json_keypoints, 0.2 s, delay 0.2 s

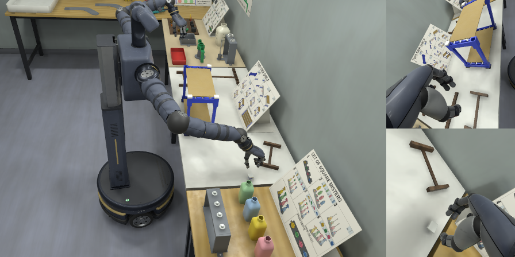R 527 -559 94, 0 -18 -98, 100 7 -2, 37, tips 15 20 124, 24 72 125, 6 73 125, -10 40 66, -21 39 60. L 356 413 346, 1 -1 -100, -53 85 -1, 37, tips 15 -21 125, 24 -72 125, 6 -73 125, -10 -40 66, -22 -39 60. Base. Camera -126 -1542 1222, 24 73 -63, 96 -25 8
{"right": {"points": [527.7, -537.4, 212.2, 498.7, -560.5, 94.5, 555.8, -556.7, 93.6], "thumb": [14.9, 20.4, 123.8], "index": [23.6, 72.5, 125.0], "middle": [6.5, 72.8, 125.3], "ring": [-9.8, 39.9, 66.1], "little": [-21.1, 38.8, 60.0]}, "left": {"points": [354.6, 413.4, 465.8, 341.0, 436.8, 345.4, 371.5, 388.4, 346.1], "thumb": [14.7, -20.5, 124.8], "index": [23.9, -72.4, 125.3], "middle": [6.0, -73.2, 125.4], "ring": [-9.8, -39.9, 65.8], "little": [-21.6, -38.7, 59.8]}, "base": [0.0, 0.0, 0.000]}

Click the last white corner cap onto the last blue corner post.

{"right": {"points": [531.5, -537.2, 186.5, 503.0, -559.9, 68.6, 560.1, -559.6, 68.6], "thumb": [14.5, 20.2, 123.9], "middle": [6.3, 72.6, 125.4], "ring": [-9.8, 39.9, 66.0], "little": [-20.8, 38.8, 60.1]}, "left": {"points": [328.5, 467.9, 458.3, 317.2, 494.0, 338.2, 342.1, 442.4, 338.3], "thumb": [14.6, -20.6, 124.8], "index": [23.9, -73.1, 125.3], "ring": [-9.8, -39.9, 65.7], "little": [-21.4, -38.7, 59.9]}}
